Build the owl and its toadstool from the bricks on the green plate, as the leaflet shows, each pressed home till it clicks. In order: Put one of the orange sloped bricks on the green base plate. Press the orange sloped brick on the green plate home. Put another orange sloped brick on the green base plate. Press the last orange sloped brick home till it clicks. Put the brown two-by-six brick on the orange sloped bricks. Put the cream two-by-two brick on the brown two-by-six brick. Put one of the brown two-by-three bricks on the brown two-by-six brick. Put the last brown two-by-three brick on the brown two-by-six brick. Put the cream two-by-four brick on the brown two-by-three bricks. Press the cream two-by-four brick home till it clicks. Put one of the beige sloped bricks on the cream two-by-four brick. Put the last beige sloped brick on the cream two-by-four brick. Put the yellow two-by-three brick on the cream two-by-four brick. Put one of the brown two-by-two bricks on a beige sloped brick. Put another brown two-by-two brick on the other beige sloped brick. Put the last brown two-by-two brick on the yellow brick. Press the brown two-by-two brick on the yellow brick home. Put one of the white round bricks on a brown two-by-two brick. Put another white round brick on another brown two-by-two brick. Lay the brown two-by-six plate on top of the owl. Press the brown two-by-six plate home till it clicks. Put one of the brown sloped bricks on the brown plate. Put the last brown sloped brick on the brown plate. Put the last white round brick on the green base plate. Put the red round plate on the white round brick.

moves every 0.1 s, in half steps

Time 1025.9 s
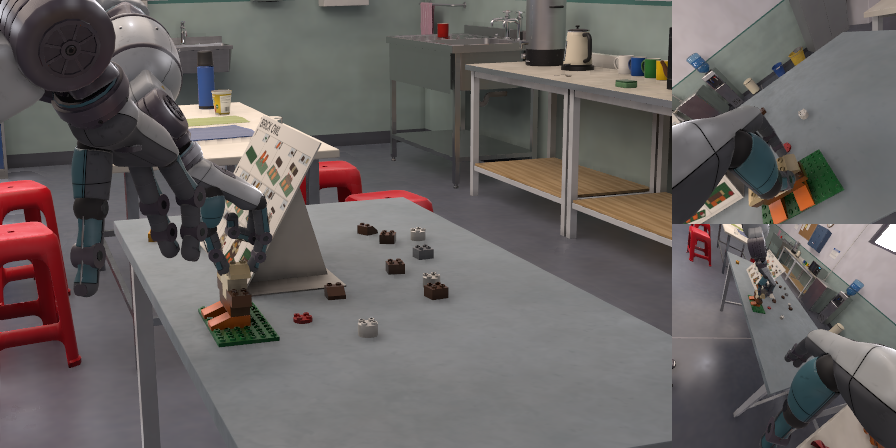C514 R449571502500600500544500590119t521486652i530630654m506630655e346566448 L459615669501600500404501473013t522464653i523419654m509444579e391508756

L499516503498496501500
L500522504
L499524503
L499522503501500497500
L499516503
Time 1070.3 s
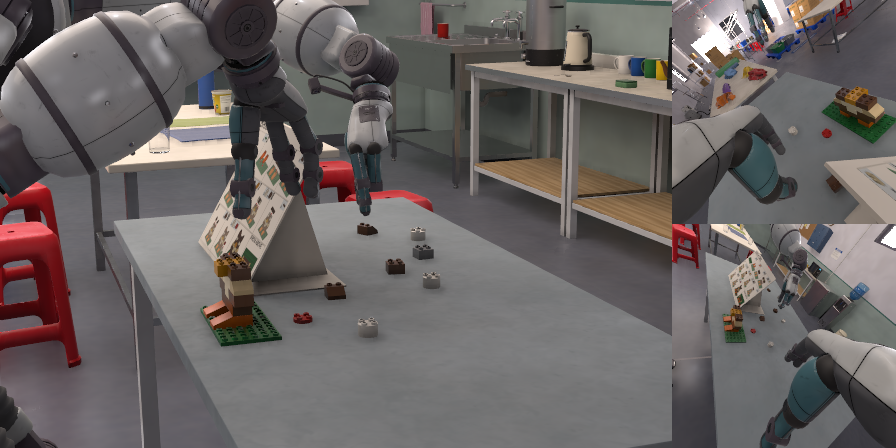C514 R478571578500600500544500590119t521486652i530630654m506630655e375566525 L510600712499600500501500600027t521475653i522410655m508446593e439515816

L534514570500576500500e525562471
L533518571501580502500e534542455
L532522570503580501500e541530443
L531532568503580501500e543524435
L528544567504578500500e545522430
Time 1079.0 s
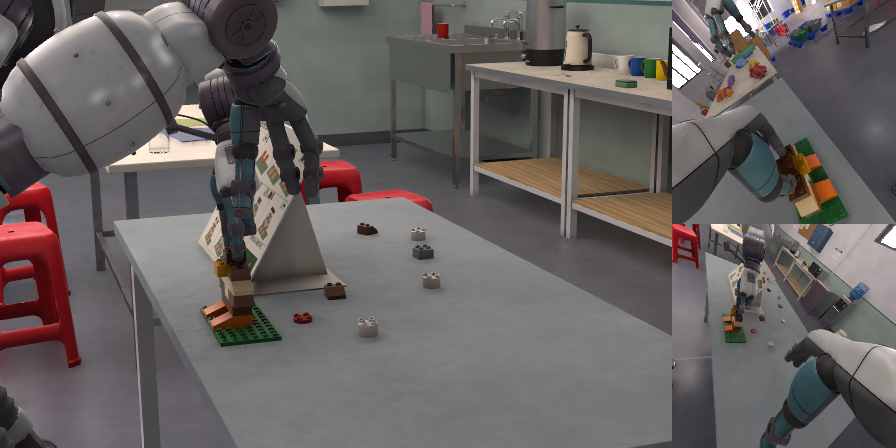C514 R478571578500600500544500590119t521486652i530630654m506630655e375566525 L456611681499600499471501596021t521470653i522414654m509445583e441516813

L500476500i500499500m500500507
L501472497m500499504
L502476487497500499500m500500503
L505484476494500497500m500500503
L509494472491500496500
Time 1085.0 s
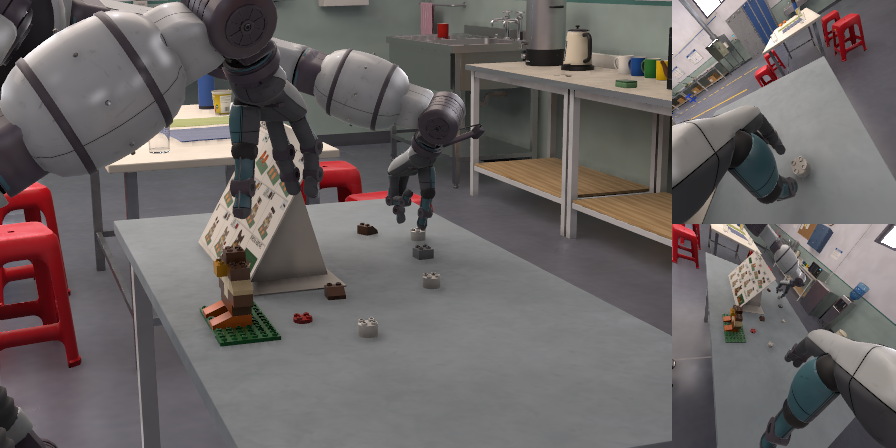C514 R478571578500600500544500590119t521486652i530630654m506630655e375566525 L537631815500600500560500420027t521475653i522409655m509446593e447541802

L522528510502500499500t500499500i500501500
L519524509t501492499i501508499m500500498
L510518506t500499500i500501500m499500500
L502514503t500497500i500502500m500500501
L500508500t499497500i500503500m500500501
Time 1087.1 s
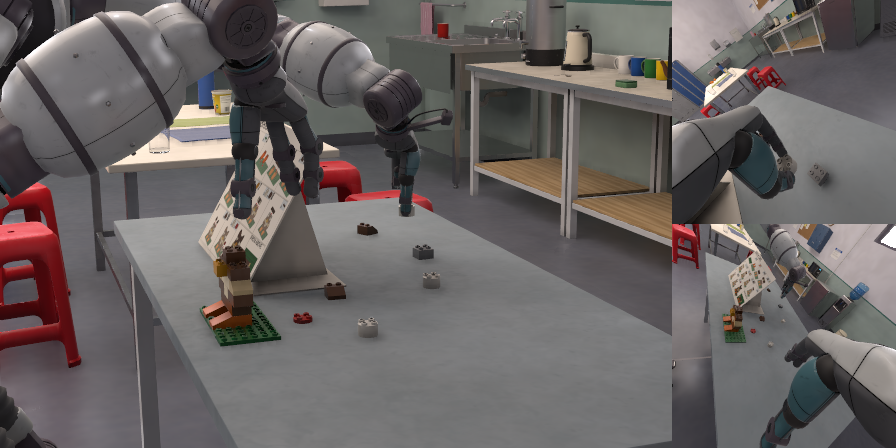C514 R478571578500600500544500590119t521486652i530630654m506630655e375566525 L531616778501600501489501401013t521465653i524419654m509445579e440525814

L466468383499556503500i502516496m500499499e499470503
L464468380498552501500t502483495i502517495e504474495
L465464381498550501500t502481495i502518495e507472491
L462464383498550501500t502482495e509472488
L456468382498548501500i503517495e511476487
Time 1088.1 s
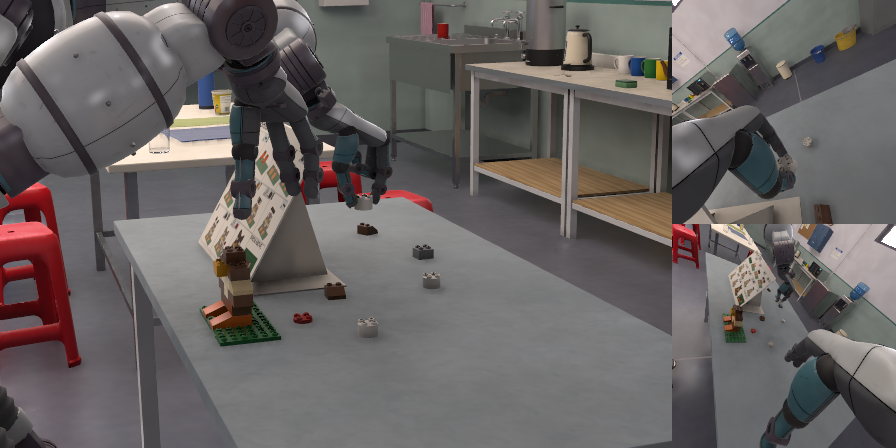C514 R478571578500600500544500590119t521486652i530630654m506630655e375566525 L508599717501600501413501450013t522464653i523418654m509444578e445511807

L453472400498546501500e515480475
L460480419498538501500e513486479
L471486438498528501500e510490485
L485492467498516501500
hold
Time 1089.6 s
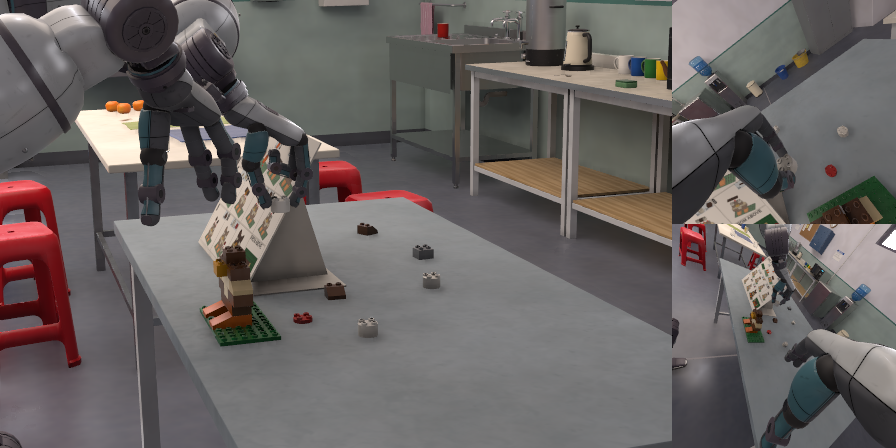C514 R449571570500600500544500590119t521486652i530630654m506630655e350566518 L471594692500600500403500475013t522464653i523418654m509444578e423507795

B443500501
B452500501
B463500500
B477500500
Lt501482495i502518494
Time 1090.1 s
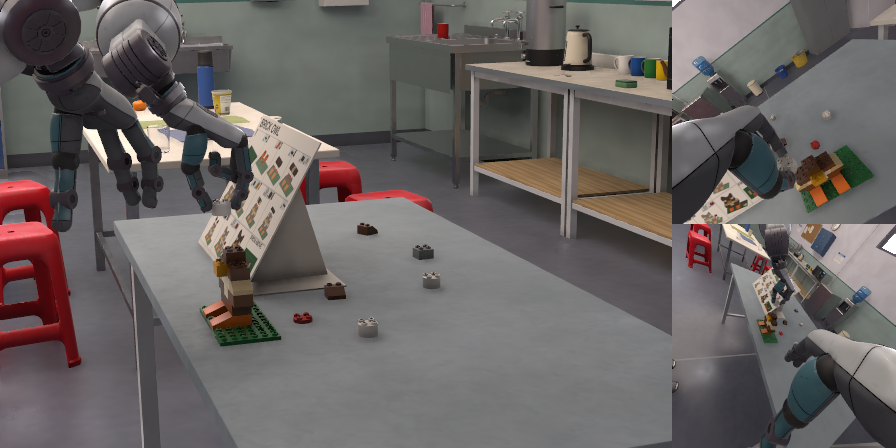C514 R429570565501600500544499590119t521486652i530630654m506630655e327567512 L450594687501600500403501474013t522464653i523418654m509444578e400507789

hold
hold
Lt502480494i503520494
Lt502479494i503521494
Lt503478494i504522494
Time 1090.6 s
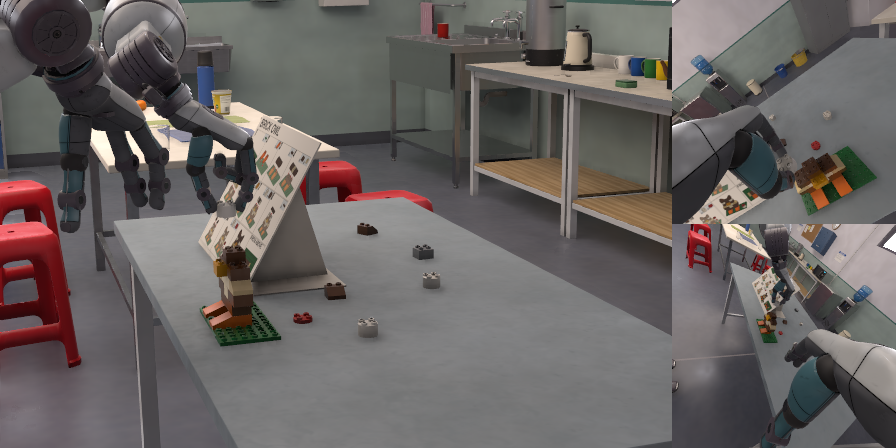C514 R431571565500600500544500590119t521486652i530630654m506630655e328566512 L452594688500600500403500474013t522464653i523418654m509444578e401507789

hold
Lt502479494i503521493
Lt502481495i502519494
Lt502484496i502517495
Lt502485496i502515496
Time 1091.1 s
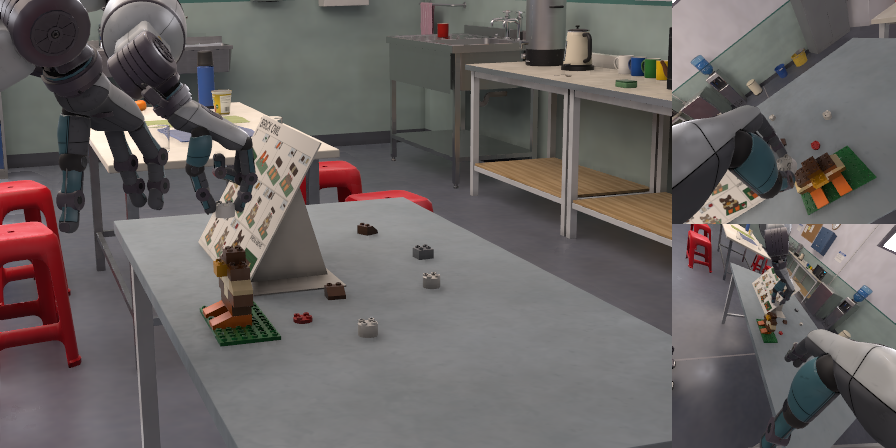C514 R431571565500600500544500590119t521486652i530630654m506630655e328566512 L452595688500600500403500474013t522465653i523419654m509444578e401507789

L500512504t502485496
L507532512500498500500t502486496i502514496
L508548514i502513496
L508550509500498500500e503528498
L503536505500498500500t501485496i502514496e504516495
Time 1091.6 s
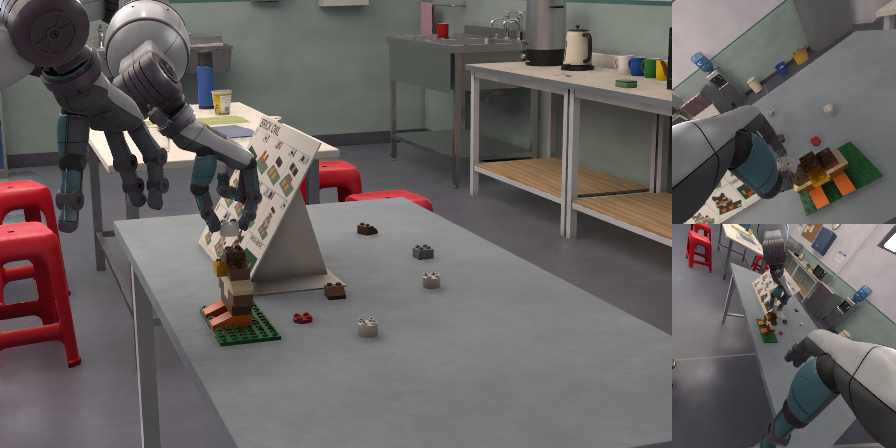C514 R431571566500600500544500590119t521486652i530630654m506630655e328566512 L454603690500600500404500473013t522465653i523418654m509444578e401513790

Lt502482495i503518495
Lt502479494i503521494
hold
hold
L500506500t502480494i503520494
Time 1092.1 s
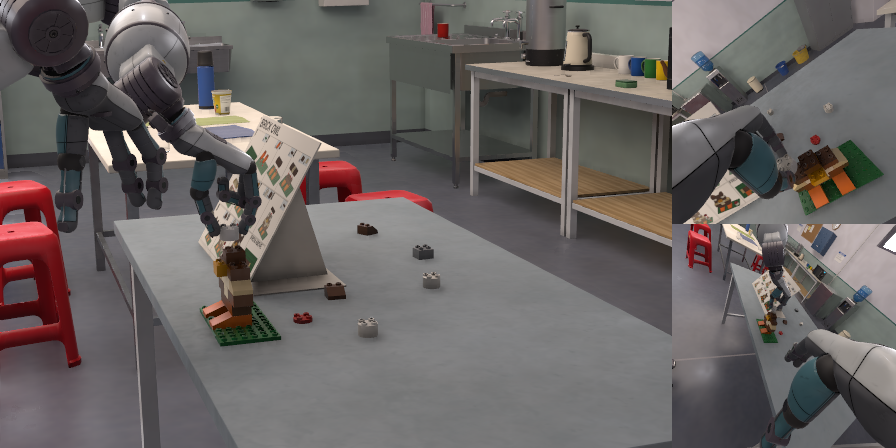C514 R431571565500600500544500590119t521486652i530630654m506630655e328566512 L453605690500600500404500473013t522465653i523419654m509444578e401513789

L498512501
L498520501501500497500t502482495i503518495
L500524500
L501524497
L501518497
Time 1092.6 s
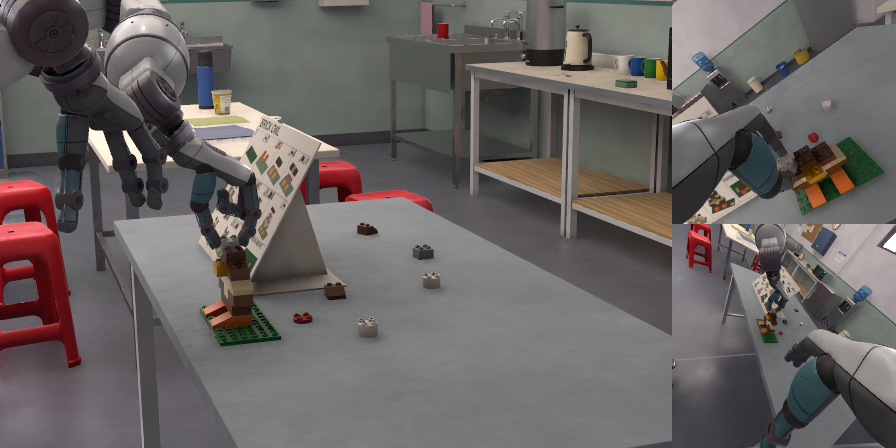C514 R431571565500600500544500590119t521486652i530630654m506630655e328566512 L453610690501600500404501473013t522465653i523419654m509444578e401517789

L500512496
L497506495t502483495i503517495
L501502497
L505502501i502517495
L505502504
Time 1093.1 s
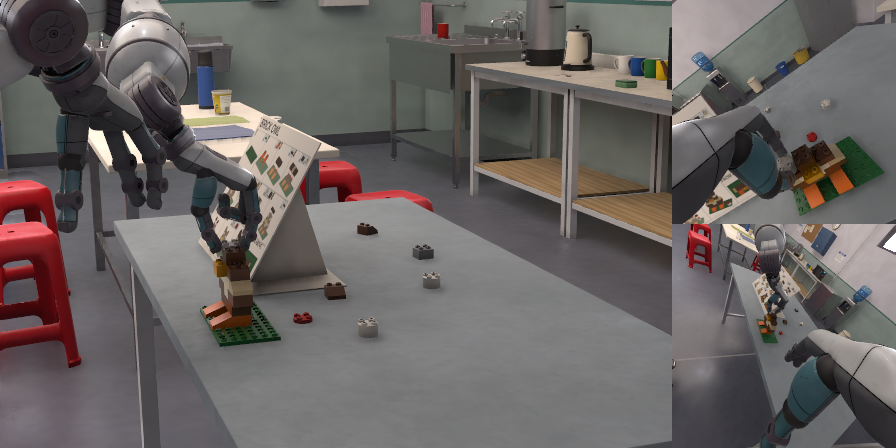C514 R431571565500600500544500590119t521486652i530630654m506630655e328566512 L454611689501600500404501473013t522465653i523419654m509444578e402519788

L499502505e498492504
L496502505t503473492i505526491
L497504499t503471491i505528490
L500510496t503471490i505529489
L501518497t503471490i504530489
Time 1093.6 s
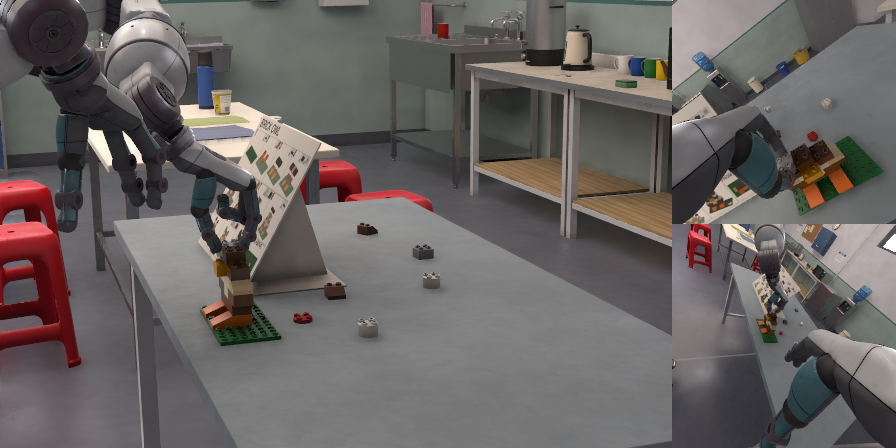C514 R431571565500600500544500590119t521486652i530630654m506630655e328566512 L453612690502600500404502473012t522464653i524419654m509444578e402518788

L501526497
L501528497
L500530500
hold
hold
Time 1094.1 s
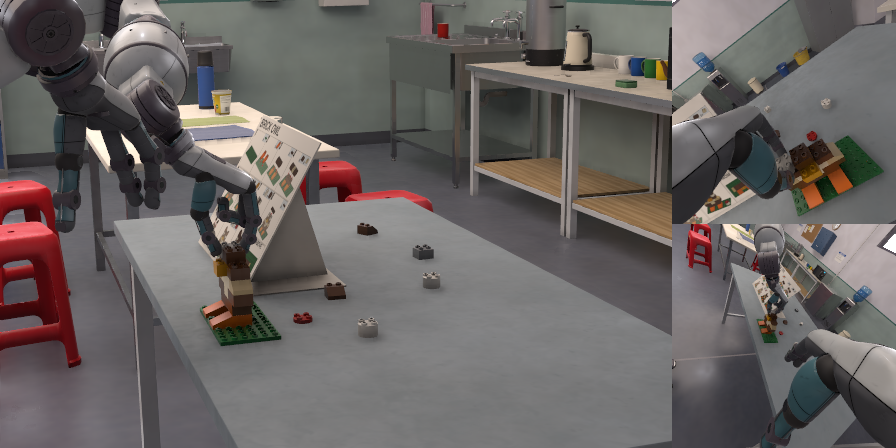C514 R430571565500600500544500590119t521486652i530630654m506630655e328566512 L454613689502600500404502473012t521464652i523419654m509444578e402519788

hold
L500526500t504472491i505528491
L500518500t502486497i502514497
L500512500t501500500i499500500
L502506499t500501500i499500500
L500502500
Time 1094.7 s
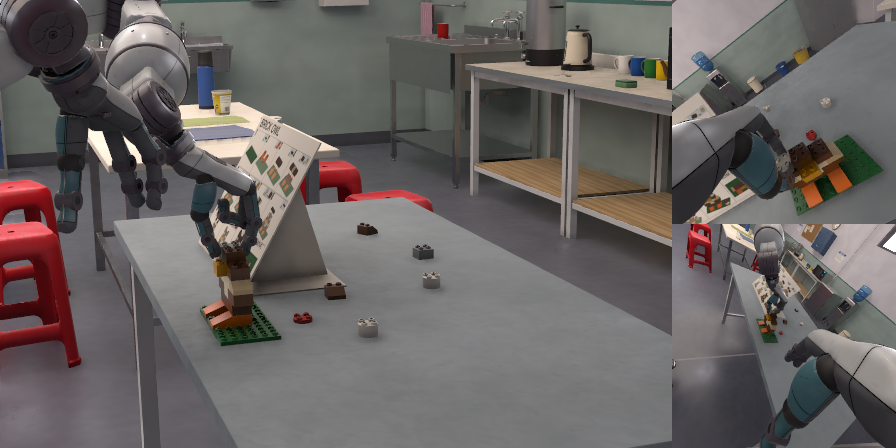C514 R431571565500600500544500590119t521486652i530630654m506630655e328566512 L454614689501600500404501473015t520466653i523417655m509444578e402520788

L500494500t500500499i500500499
Lt500501500i500499500e501488497
L499496498t500504500i499496500
hold
L500500500t501504500m500501502
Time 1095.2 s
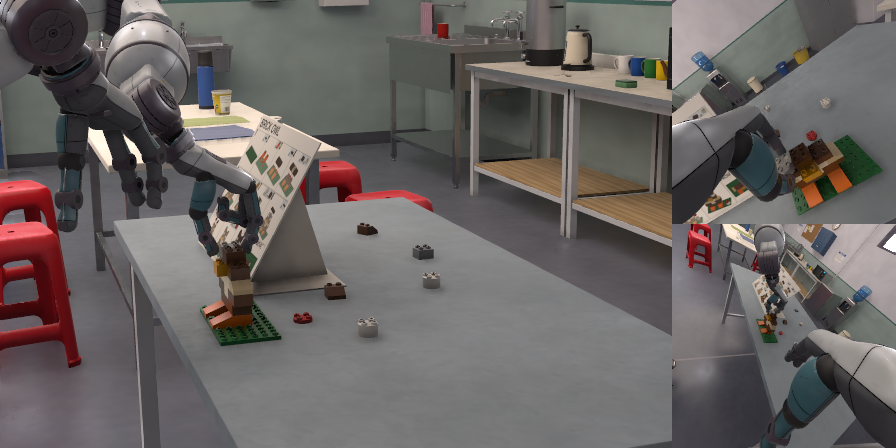C514 R431571565500600500544500590119t521486652i530630654m506630655e328566512 L453613689501600500404501473020t520469653i522413655m509444578e402518788

L500498500m500501507
L500492500m500502509
L502482499t500502501i500498500m500501509
L510458497499500503500t500503501i499497500m500500507
L521438492i500497500m500500503e501460497
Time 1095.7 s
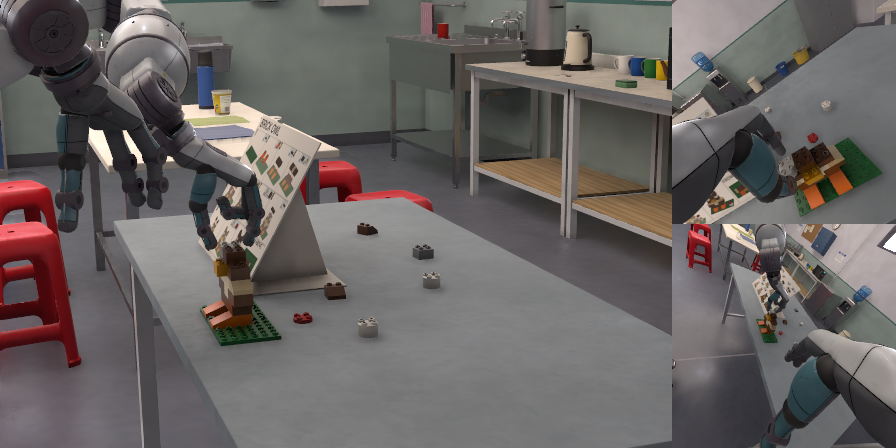C514 R431571565500600500544500590119t521486652i530630654m506630655e328566512 L454608689501600500404501473024t521473653i522411655m509447590e402516788

L554432478501502502500m500499502e512456477
L586442461m500499502e525468455
L612462450500502500500e533484439
L622484447500502500500e536500430
L624510446e538520422
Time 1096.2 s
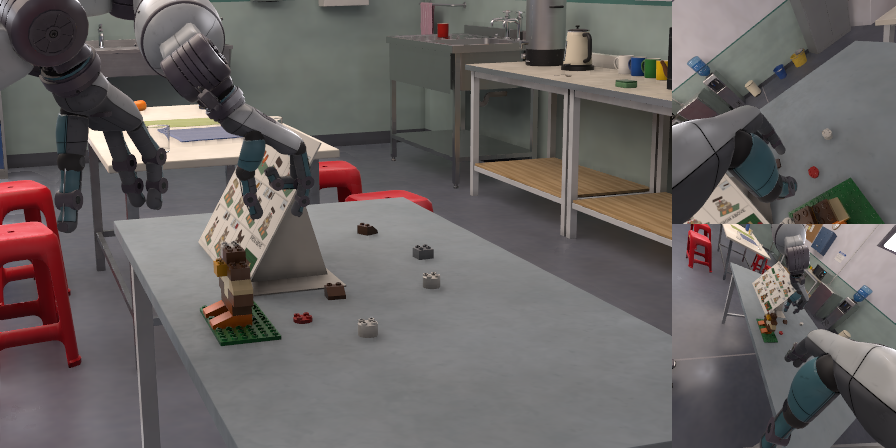C514 R431571565500600500544500590119t521486652i530630654m506630655e328566512 L477595679499600501403499474027t521474654i522409655m509446593e408509776

L618536449499502498500e536536419
L602572456e531556422
L586592465500502496500e525568428
L565612473e516578437
L548614479e510576446
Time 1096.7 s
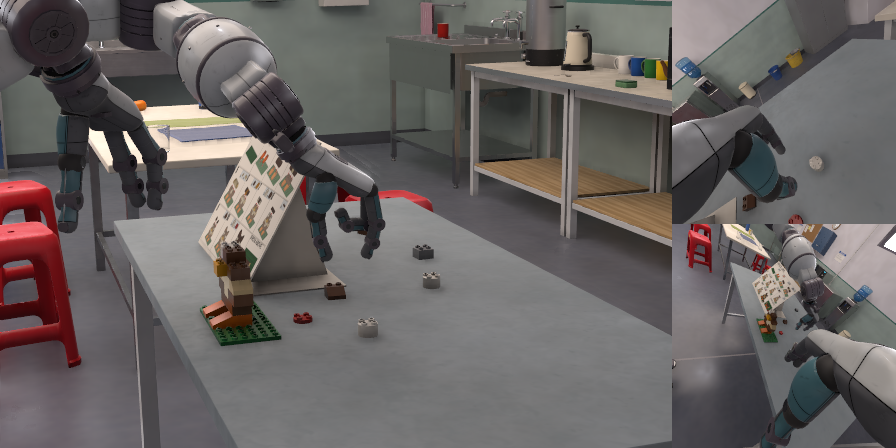C514 R431571565500600500544500590119t521486652i530630654m506630655e328566512 L501611669499600500403499476027t521474654i522409655m509446593e416524755

L531596486e503564459
L518576492e500550472
L510542497
L502518499499502498500
hold
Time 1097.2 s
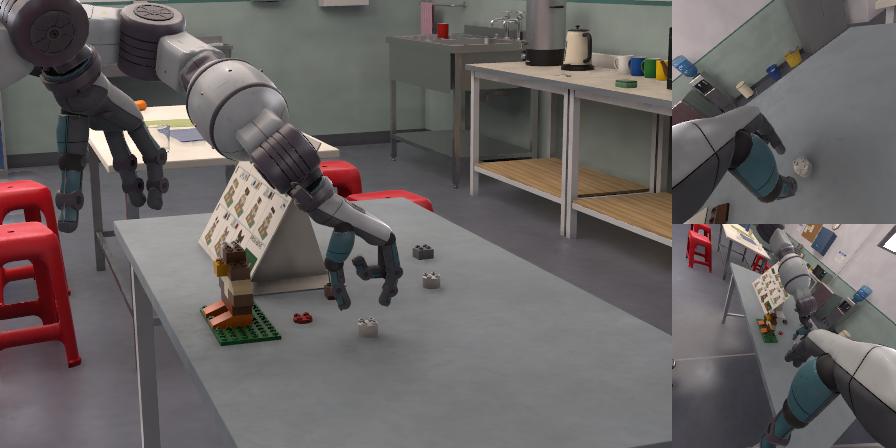C514 R431571565500600500544500590119t521486652i530630654m506630655e328566512 L508629666500600500403500476027t521474654i522409655m509446593e417534748

hold
hold
hold
hold
L499502503
hold
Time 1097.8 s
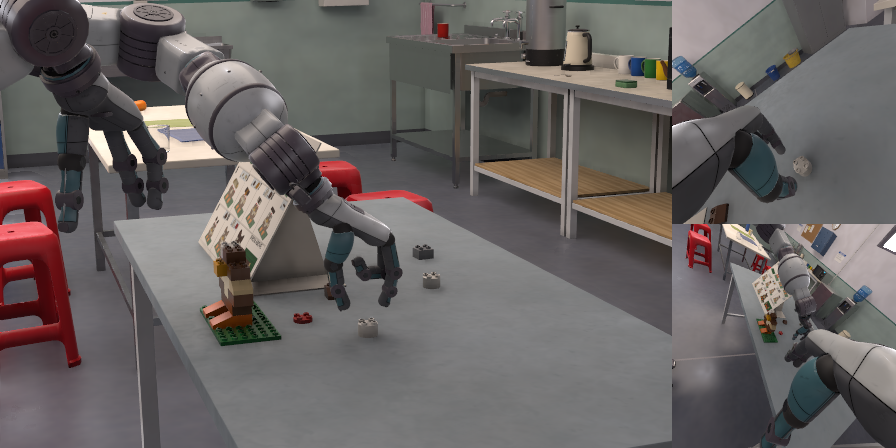C514 R431571565500600500544500590119t521486652i530630654m506630655e328566512 L508630667500600500403500477027t521474654i522409655m509446593e417534748

hold
hold
L502514487
L505526476t501497500i500502500
L504532472t501498500i500501500e499538470
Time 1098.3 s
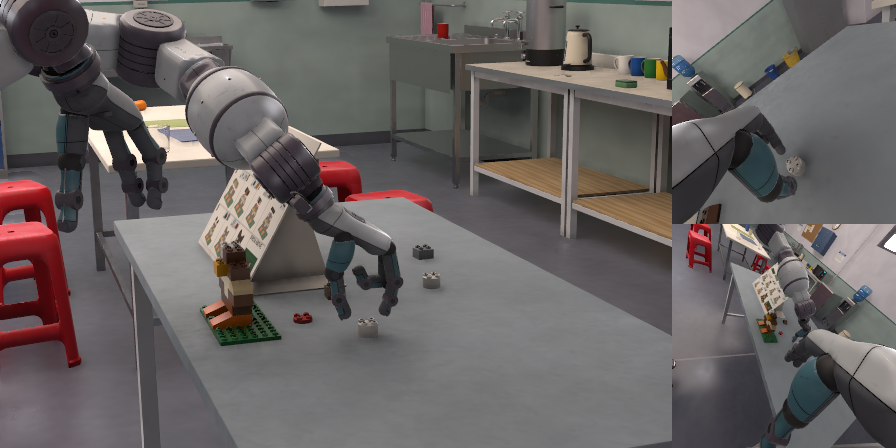C514 R431571565500600500544500590119t521486652i530630654m506630655e328566512 L508633664500600500403500477025t521473654i522410655m509446593e417537745

L507524480t501492498i501507499m500500499e495546480
L502522487t500499500i500501500m499500500e494544490
L500516496t500499500i500503500e495534499
L500508500t499498501i500503501m500500501e495526503
Lt500496500e495520503
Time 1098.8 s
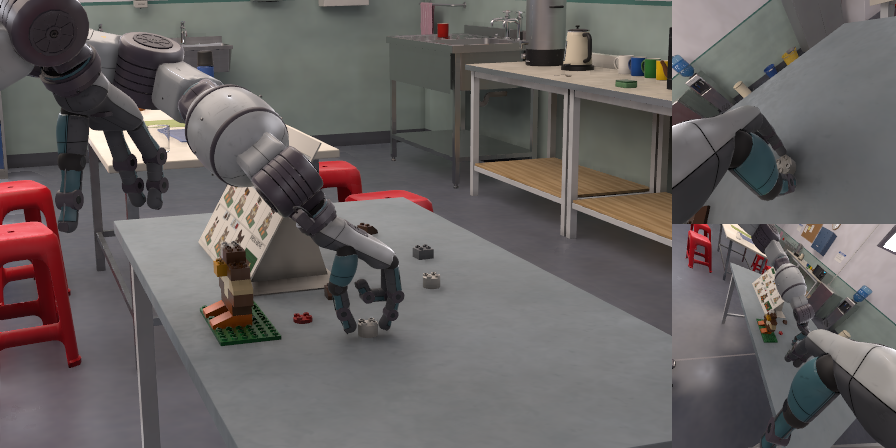C514 R431571565500600500544500590119t521486652i530630654m506630655e328566512 L509637661500600500403500477018t521468653i523415655m508446593e416546743

L500502500t500495500i500505500
Lt500495499i500506499m500500499
L498502501t501487497i502514497m500500496
L498500501t502479494i504521494
L500488500i503520494m500500496e498508504
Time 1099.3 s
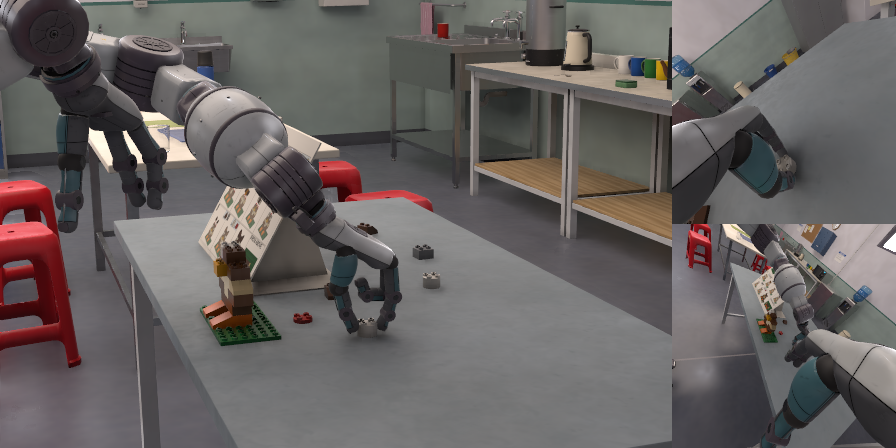C514 R431571565500600500544500590119t521486652i530630654m506630655e328566512 L509637661500600500403500477012t522464653i524419655m509446589e415548744

L500472500t501481495i502518495m500500496e498502508
L492454502500498500500t502484496i502516495m500500496e501484518
L478440506t501485496i502515496m500500496e504468530
L451434511t502487497i502513497m500500496e499462549
L424432517t502488497i502511497m500500496e492460565
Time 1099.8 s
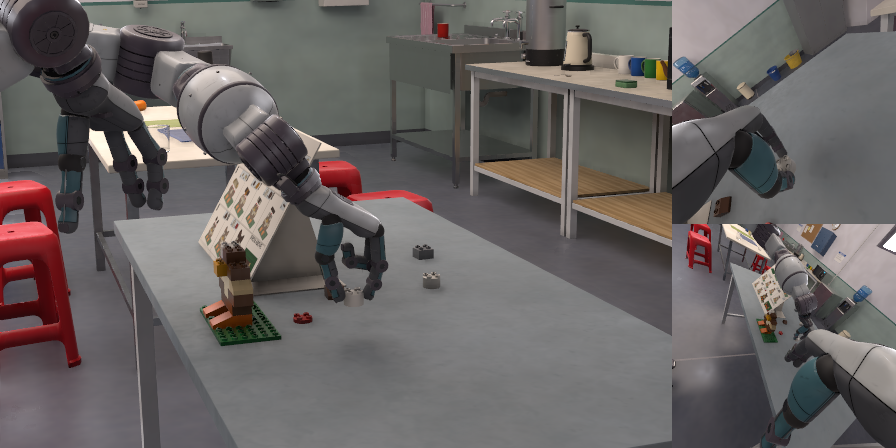C514 R431571565500600500544500590119t521486652i530630654m506630655e328566512 L503625662501600500403501476012t521465653i523418655m509445584e415543751

L402436523501498502500t502489497m500500496e487464573
L392444526t501490498i501510498e484468572
L388448526499496503500m500499498e484472567
L391446524t501489497i501511497e483470561
L395452522502498503500t501490498m500499499e483474550
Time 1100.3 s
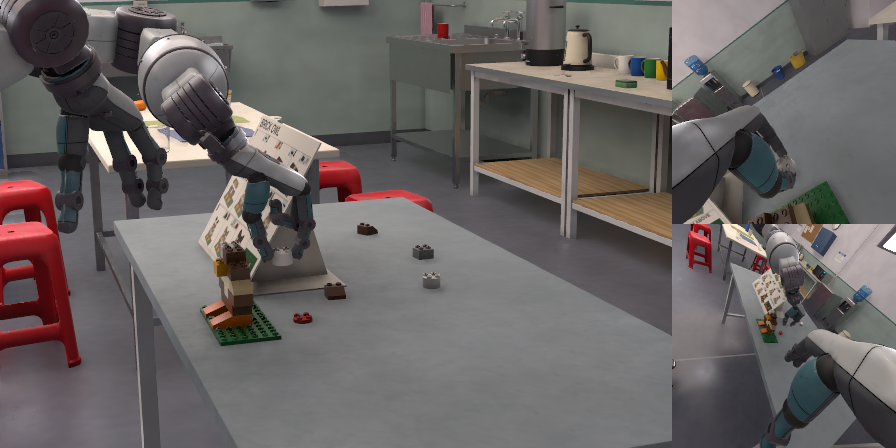C514 R431571565500600500544500590119t521486652i530630654m506630655e328567512 L473608669501600499404501473013t521465653i523418655m509444579e410535770

L405458521502498503500t501491498i501509498e485476541
L424478517e488488530
L446500511t501489498i501510498e492502518
L473504505t501490498e497502506
L491504501t501491498i501510498
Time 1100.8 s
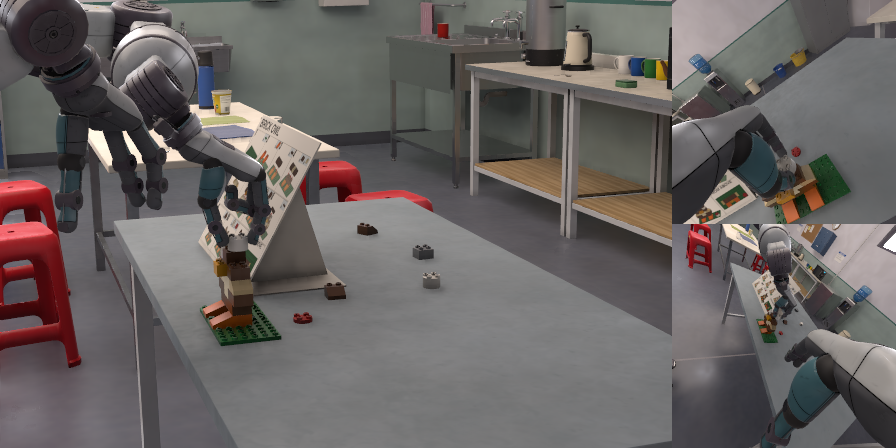C514 R431571565500600500544500590119t521486652i530630654m506630655e328567512 L458605672501600500404500473013t521465653i523418655m509444579e407533777

Lt501492498i501508498
Lt501494498i501507498
L498502501t501495499i501506499m500500501
L499508503500498500500t501494499m500501502
L500516504500496500500t501490498i501509498
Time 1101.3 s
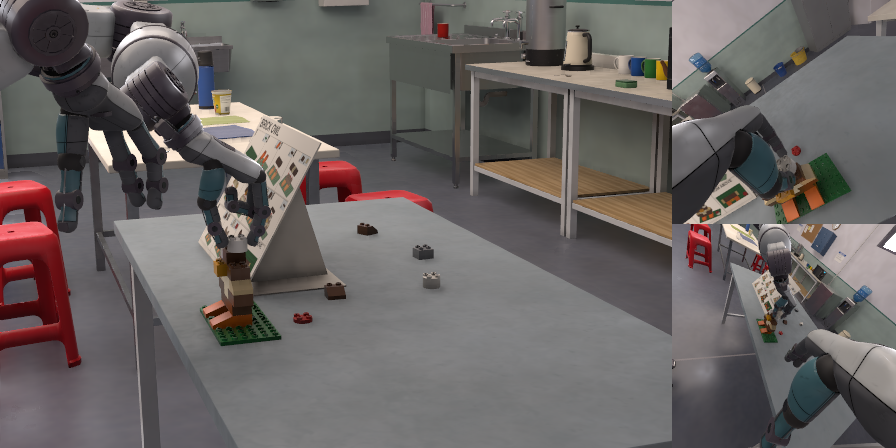C514 R431571565500600500544500590119t521486652i530630654m506630655e328566512 L458606673500600500404500472014t522465653i523418655m509445580e407533777

L499522503t501489497i501511497
L499524503t501491498i501510497m500499499
L498522504t501492498i501508498
L498516504t501491498i501509498
L497510499t501488497i501512497m500500499
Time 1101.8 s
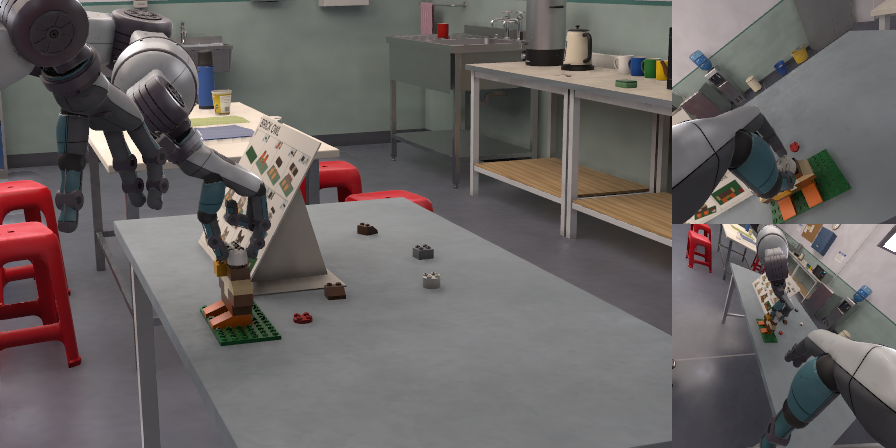C514 R431571565500600500544500590119t521486652i530630654m506630655e328566512 L458611673500600500404500471014t522465653i523418655m509444579e406536777

L497504499t501487497i502513497
L498502501
L501502506
L505504504e500494500
L506504499t502485496i502515496m500500501
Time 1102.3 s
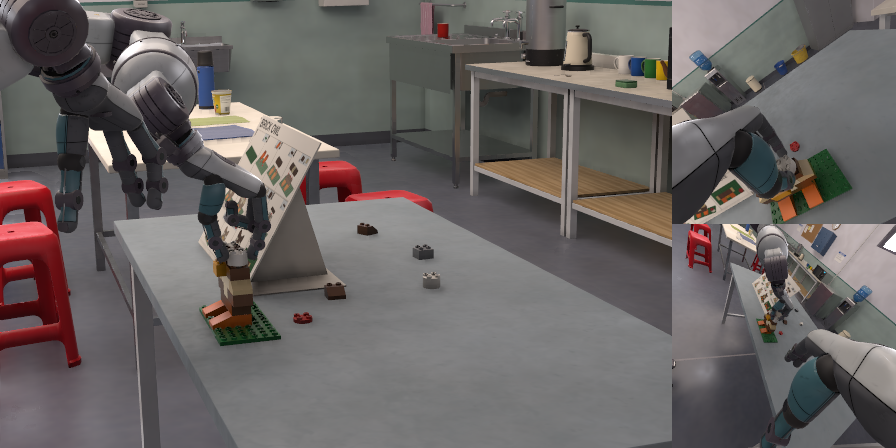C514 R431571565500600500544500590119t521486652i530630654m506630655e328566512 L458611674500600500404500471013t522465653i523418655m509444579e406536777

L502502496t503475492i504524492
L497506499t504469489i505530489
L496514500
L497522499i505531489m500500499
L498528501
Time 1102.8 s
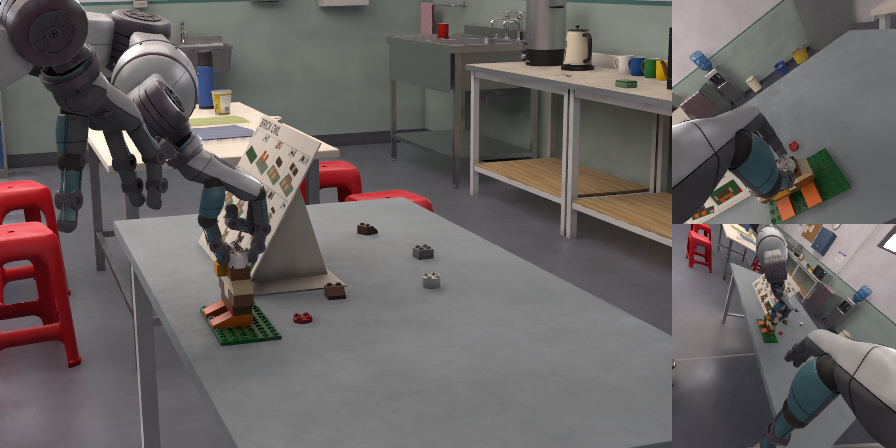C514 R430571565500600500544500590119t521486652i530630654m506630655e328566512 L458612673501600500404501471012t522463652i523419655m509444579e406537777

L498528501
hold
L500528500
hold
hold
L499520503t502478493i504524492
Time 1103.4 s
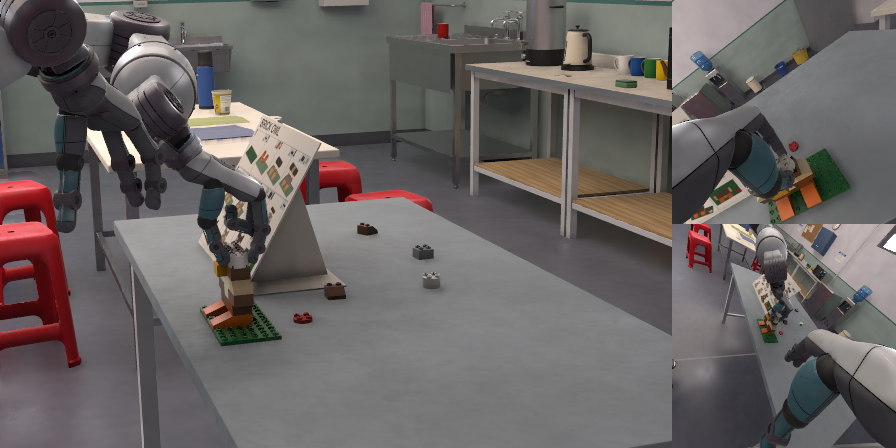C514 R430571565500600500544500590119t521486652i530630654m506630655e328566512 L458613673501600500404501471011t521463652i523418655m509444579e406538777

L499512503t500492498i501508498
L500508500t500501500i500501500
L500504500i499500500
L501500502t500501500i500500499e502492499
Li500500499
